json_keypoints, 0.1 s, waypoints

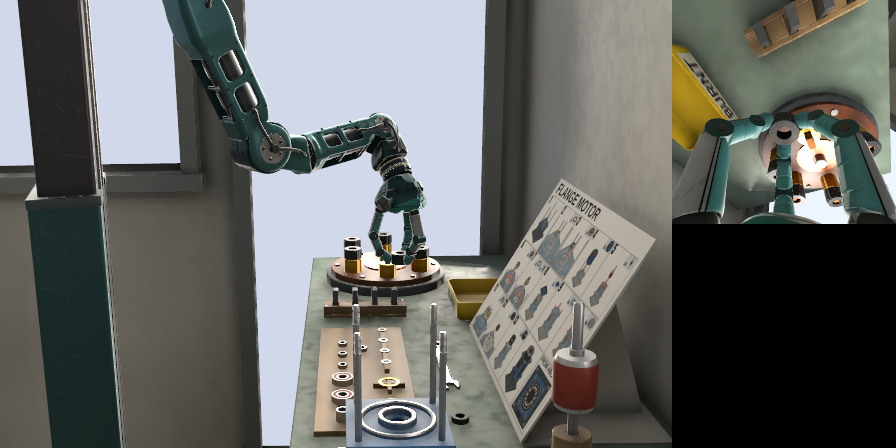R 477 79 85, 0 1 -100, -37 93 1, 28, tips 0 -22 151, 20 11 151, -19 11 151. Camera -9 -1375 505, 23 95 -23, 97 -24 -2
{"arm": {"points": [477.6, 78.2, 205.5, 486.1, 56.5, 85.3, 468.5, 101.3, 85.6], "thumb": [0.0, -22.4, 151.2], "index": [19.7, 11.4, 151.5], "middle": [-19.0, 11.0, 151.2]}}

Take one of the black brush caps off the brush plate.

{"arm": {"points": [482.3, 58.9, 190.3, 487.5, 42.6, 70.3, 476.4, 74.5, 70.2], "thumb": [0.0, 1.6, 138.2], "index": [-11.3, -6.6, 129.6], "middle": [10.0, -6.0, 131.2]}}
